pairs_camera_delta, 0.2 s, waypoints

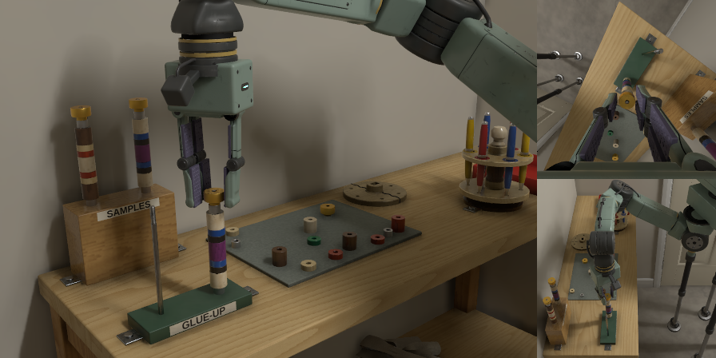R -63 12 708, 2 95 30, -93 -9 36, 30. Camera 374, -2 -95 -30

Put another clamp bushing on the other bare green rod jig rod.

position x=+4 y=-4 z=+8 rotation rx=+0.0 ry=-0.1 rz=+0.0
